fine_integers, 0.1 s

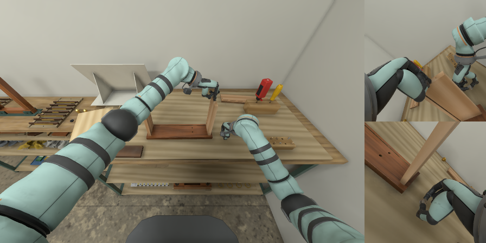R 518 -215 52, -3 9 -100, 100 -1 -3, 4, tips 14 27 90, 15 49 92, 5 38 53. L 578 -143 243, -3 -35 -94, -17 93 -34, 0, tips 18 -37 68, 14 -43 105, 5 -36 62. Base. Head 0 42. Camera 114 -1 583, 69 0 -72, 0 -100 0
51850,-21505,5168,-21774,-21470,-583,353,1450,2731,8990,1521,4904,9152,544,3784,5311,57757,-14253,24292,2441,-30248,5387,0,1762,-3715,6758,1399,-4283,10530,514,-3629,6220,0,0,0,-14,7325

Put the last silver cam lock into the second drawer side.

52437,-21151,5294,-20917,-20465,-2016,0,1559,3243,8746,1564,4385,8936,544,3735,5376,57810,-14289,23711,2435,-30259,5269,0,1720,-3682,6772,1305,-4545,10519,515,-3629,6209,5,-14,0,-14,7325
